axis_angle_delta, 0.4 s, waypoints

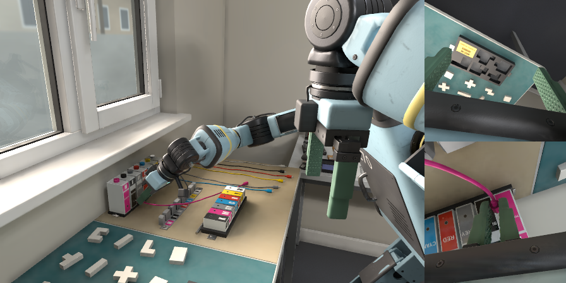R 728 -101 56, 63 -8 -77, 29 95 13, 11. L 331 350 340, 1 0 -100, 0 100 0, 110. Base. Camera 453 741 526, 7 -95 -31, -100 -8 1

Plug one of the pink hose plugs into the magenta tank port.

right position: 1.0 1.9 -1.8; rotation: 0.78 -0.27 0.57 0.3; gripper: 0.0
left position: 0.0 0.0 0.0
base: 0.0 0.0 0.0
